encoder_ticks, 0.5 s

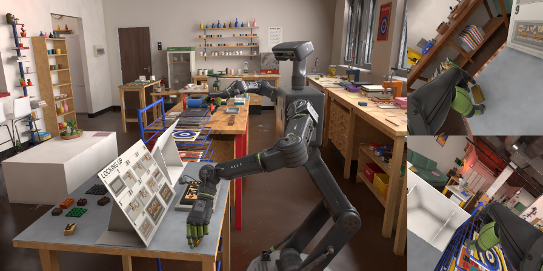R joints 102 74 -88 139 40 -66 74, 471 -226 319, 50 7 -86, 86 5 51, 37, tips 15 11 124, 15 82 126, 6 44 74, -10 40 66, -22 40 59. L joints 54 73 -73 83 43 -70 95, 456 584 20, -1 -1 -100, -31 -95 1, 38, tips 15 -10 124, 15 -83 126, 6 -44 74, -10 -40 66, -22 -39 59. Torso joints 458. Base. Camera 333 1561 657, 9 -96 -26, -100 -8 -2
3206,2886,1044,3627,2505,1301,2887,37,15,11,124,15,82,126,6,44,74,-10,40,66,-22,40,59,2659,2876,1219,2987,2538,1248,3124,38,15,-10,124,15,-83,126,6,-44,74,-10,-40,66,-22,-39,59,458,0,0,2048

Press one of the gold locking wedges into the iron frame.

3206,2886,1044,3627,2505,1301,2887,37,15,12,124,15,83,126,6,44,74,-10,40,66,-21,40,59,2659,2877,1219,2989,2537,1248,3126,29,15,-17,124,15,-76,126,6,-43,74,-10,-40,65,-21,-39,59,458,0,0,2048
